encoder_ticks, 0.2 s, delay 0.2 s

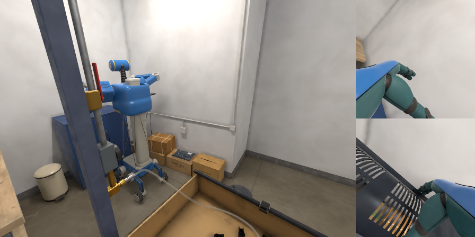R joints 72 108 -61 133 87 -105 124, 390 -405 208, -5 13 -99, 12 -98 -14, 96, tips 15 -23 117, 21 112 121, 4 114 121. L joints 36 32 -5 131 -13 -84 120, 618 252 396, 95 -30 -3, -30 -95 -8, 96, tips 15 12 123, 21 -106 124, 4 -106 125. Torso joints 635. Base. Camera -1457 896 552, 61 -72 -33, -77 -64 -3
2866,3272,1353,3557,3038,858,3454,96,15,-23,117,21,112,121,4,114,121,2454,2413,1990,3535,1899,1088,3408,96,15,12,123,21,-106,124,4,-106,125,635,0,0,2048

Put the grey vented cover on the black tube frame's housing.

2870,3271,1357,3561,3043,854,3459,96,14,0,123,20,94,126,5,101,124,2449,2416,1996,3538,1903,1090,3408,96,15,12,123,21,-106,124,4,-106,125,636,-9,18,2125
